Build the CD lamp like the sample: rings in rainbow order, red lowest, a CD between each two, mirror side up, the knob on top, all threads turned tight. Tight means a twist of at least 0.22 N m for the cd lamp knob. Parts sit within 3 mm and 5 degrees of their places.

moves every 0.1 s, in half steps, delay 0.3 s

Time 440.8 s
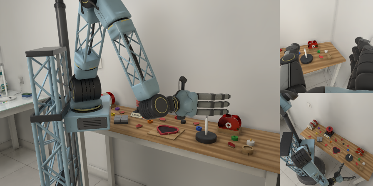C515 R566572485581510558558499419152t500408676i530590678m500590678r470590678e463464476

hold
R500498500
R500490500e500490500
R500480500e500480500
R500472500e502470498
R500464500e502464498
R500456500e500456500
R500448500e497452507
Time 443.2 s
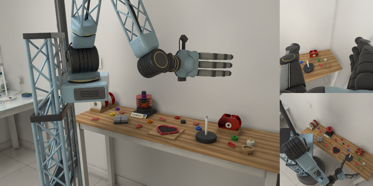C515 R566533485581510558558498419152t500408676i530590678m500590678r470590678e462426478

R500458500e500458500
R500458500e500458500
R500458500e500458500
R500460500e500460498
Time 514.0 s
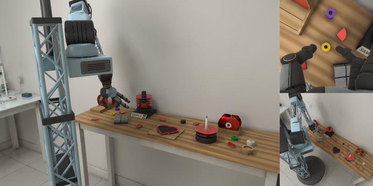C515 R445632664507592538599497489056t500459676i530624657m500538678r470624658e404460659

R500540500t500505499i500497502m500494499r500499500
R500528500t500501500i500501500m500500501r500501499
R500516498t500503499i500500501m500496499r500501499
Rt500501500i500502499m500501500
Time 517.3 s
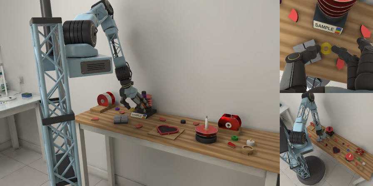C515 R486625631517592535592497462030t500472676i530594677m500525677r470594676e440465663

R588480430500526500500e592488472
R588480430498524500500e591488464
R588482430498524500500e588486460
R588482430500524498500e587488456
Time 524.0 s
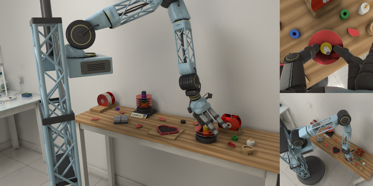C515 R587629554538592512539496408041t500467676i530625657m500531679r470624657e540455573

Re506492448
Re505494450
Re503494453
Re503496453
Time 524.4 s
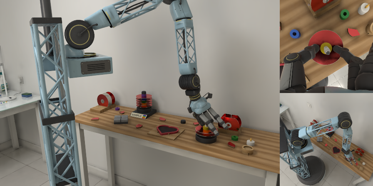C515 R587629554538592512539496408041t500467676i530625657m500531679r470624657e542453563

Re502494457
R500498500502500502500e502498457
Re501500455
Re501502455
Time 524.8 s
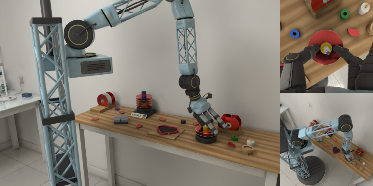C515 R587629554537592512539496408041t500467676i530625657m500531679r470624657e542452553

Re501502461
Re501504461
R500500500e501504461
Re499502465
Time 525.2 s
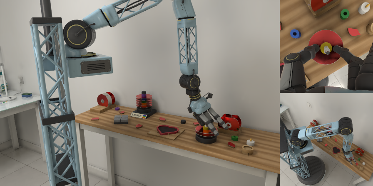C515 R587629554537592513539497408041t500467676i530625657m500531679r470624657e543451545

Re499504465
Re499504465
Re499504464
Re499506464
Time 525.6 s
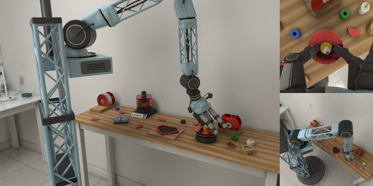C515 R587629554537592513539497408041t500467676i530625657m500531679r470624657e543451538

Re498504468
Re498506468
R500488500t500496500m500503499
R498466500t500493500m500507499
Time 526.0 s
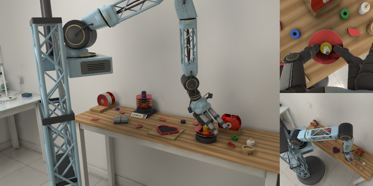C515 R587629554537592513539497408041t500467676i530625657m500531679r470624657e542452531

R497438505500498498500t500490500m500510500
R493412507498494498500t500489500m500511500
R487398515496490499500t500488500m500511500
R477394527496484499500t500488500m500512500
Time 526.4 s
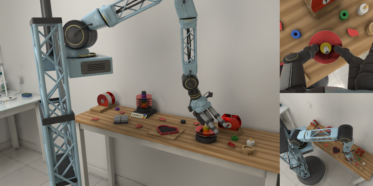C515 R588628554537592513539497408044t500465676i530625657m500532678r470624657e541450527

R463402542493476497500t500487500m500512500
R455412554489468496500t500487500m500512500
R445428564487462494500t500488500m500511500
R439444575487456494500t500488500m500511500
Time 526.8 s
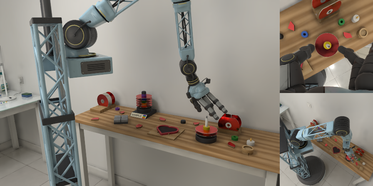C515 R585607558538592513545494411072t500451676i530625657m500547678r470624657e531432531

R435460576487452494500t500488500m500511500
R437474573486452492500t500487500m500511500
R439484573486452491500t500486500m500511500
R437490575484452491500
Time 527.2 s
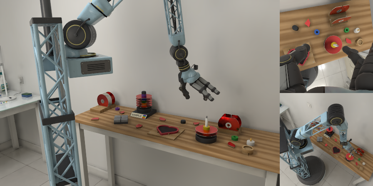C515 R574591570538591515567485427101t500437676i530625657m500561678r470624657e519416543

R437496573484452493500t500494500
R437502575486452492500t500499500
R437506573486452491500
R437508573486452491500
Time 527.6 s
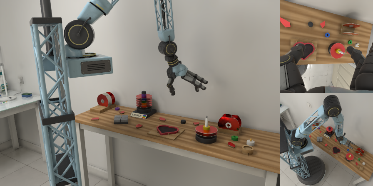C515 R561586586538591519586473457129t500423676i530625657m500575678r470624657e513411559

R435508574486452491500
R437508572486452491500
R434510570486452491500
R433510572486452489500
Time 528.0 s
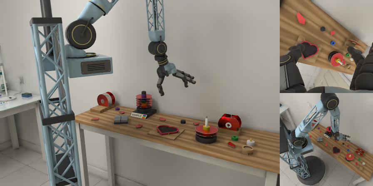C515 R548587601536591522593465492131t500422676i530625657m500575678r470624657e507410576

R432510570486452489500
R432508568486452489500
R431508566486452489500
R430508567487452488500
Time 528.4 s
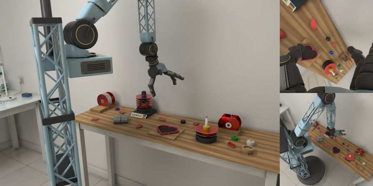C515 R534589616535590525587459528131t500421676i530625657m500575678r470624657e498411594

R428510567487452488500
R429510565487452488500
R427508565487452488500
R427508563487452488500
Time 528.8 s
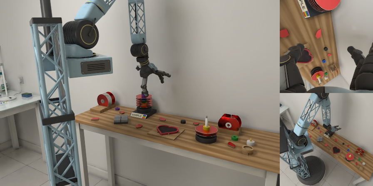C515 R520591631533590528567457560131t500421676i530625657m500575678r470624657e485413611

R425508564487452486500
R426508561487452486500
R424508562487452486500
R424508560487452486500
